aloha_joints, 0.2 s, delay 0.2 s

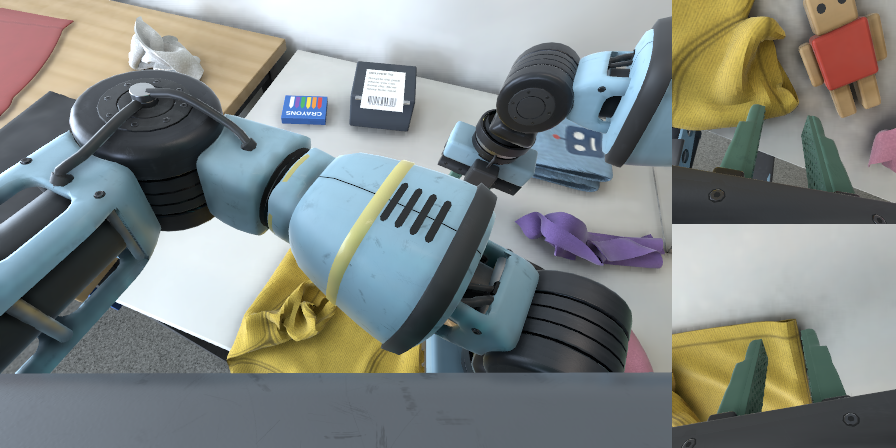R joints 125 43 -108 104 91 -69 85, 512 -195 819, 3 10 -99, -42 -90 -11, 29. L joints 114 -16 -98 106 83 -86 115, 242 -141 823, 0 0 -100, -14 -99 0, 32. Torso joints 364. Base. Head 0 58. Camera 197 0 1250, 52 0 -85, 0 -100 0
[1.987, -0.271, -1.708, 1.853, 1.442, -1.493, 2.001, 0.29, 2.174, 0.757, -1.883, 1.822, 1.585, -1.198, 1.481, 0.27, 0.364, 0.000, 0.000, 0.000, -0.002, 1.020]

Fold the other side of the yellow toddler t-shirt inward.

[1.953, -0.269, -1.755, 1.846, 1.401, -1.465, 2.001, 0.29, 2.136, 0.746, -1.891, 1.804, 1.554, -1.171, 1.481, 0.27, 0.365, 0.000, 0.000, 0.000, -0.002, 1.019]
